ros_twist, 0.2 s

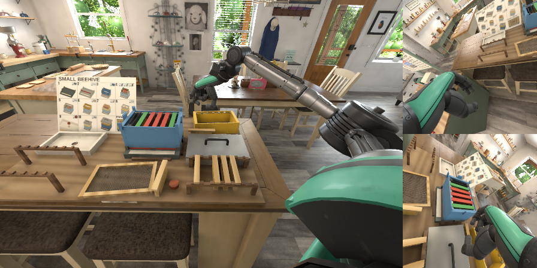R 542 -390 1164, 4 0 -100, 94 33 4, 15, tips 17 26 106, 18 68 108, 6 44 74, -10 40 66, -22 39 60. L 367 394 1272, 0 0 -100, -100 -1 0, 25, tips 15 -26 125, 24 -67 126, 7 -67 126, -10 -40 66, -21 -39 59. Base. Head -36 32. Camera 90 -52 1419, 67 -49 -56, -58 -81 2

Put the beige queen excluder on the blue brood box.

right_twist: {linear: {x: -0.002, y: 0.225, z: 0.021}, angular: {x: 0.04, y: -0.04, z: -0.54}}
right_gripper: {position: 0.015}
right_thumb: {thumb_x: 0.000, thumb_y: 0.000, thumb_z: 0.000}
right_index: {index_x: 0.000, index_y: 0.000, index_z: 0.000}
right_middle: {middle_x: 0.000, middle_y: 0.000, middle_z: 0.000}
right_ring: {ring_x: 0.000, ring_y: 0.000, ring_z: 0.000}
right_little: {little_x: 0.000, little_y: 0.000, little_z: 0.000}
left_twist: {linear: {x: 0.000, y: 0.000, z: 0.000}, angular: {x: 0.00, y: 0.00, z: 0.00}}
left_gripper: {position: 0.025}
left_thumb: {thumb_x: 0.000, thumb_y: 0.000, thumb_z: 0.000}
left_index: {index_x: 0.000, index_y: 0.000, index_z: 0.000}
left_middle: {middle_x: 0.000, middle_y: 0.000, middle_z: 0.000}
left_ring: {ring_x: 0.000, ring_y: 0.000, ring_z: 0.000}
left_little: {little_x: 0.000, little_y: 0.000, little_z: 0.000}
cmd_vel: {linear: {x: 0.000, y: 0.000}, angular: {z: 0.00}}
head: {pan: 0.00, tilt: 0.00}
